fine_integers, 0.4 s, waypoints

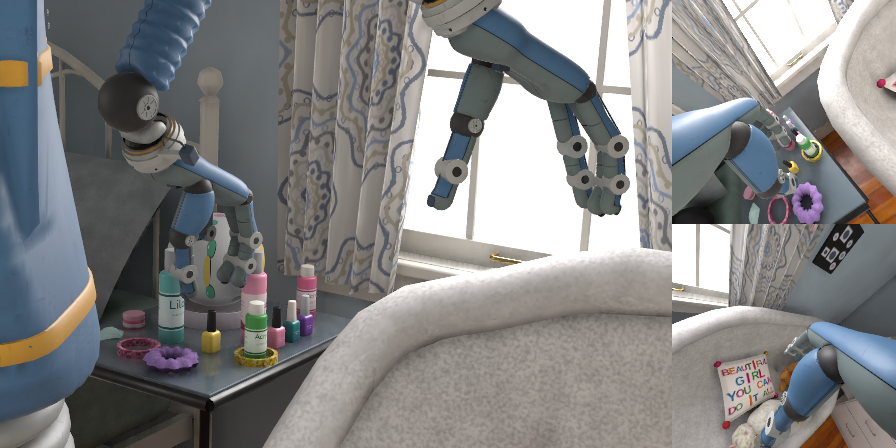R 666 94 353, 0 0 -100, 100 0 0, 154, tips 26 -17 196, 37 167 199, 7 168 200, -22 168 194. L 370 531 137, 1 7 -100, -78 -63 -5, 65, tips 26 -29 198, 42 -120 200, 11 -121 200, -19 -64 106. Camera 156 -1088 585, 24 95 -22, 97 -23 5
66648,9422,35276,-22206,-22211,44,15360,2630,-1731,19637,3711,16702,19851,695,16783,19960,-2208,16840,19372,37044,53059,13703,-27797,13212,321,6540,2639,-2931,19781,4182,-12035,20001,1145,-12086,20002,-1851,-6448,10629

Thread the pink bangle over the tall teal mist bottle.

66646,9414,35276,-22211,-22214,44,15360,2630,-1731,19637,3712,16702,19851,695,16783,19960,-2208,16840,19372,27723,53814,9806,-30594,5638,-76,6493,2661,-2919,19786,4178,-11982,20000,1142,-12034,19998,-1849,-6447,10641
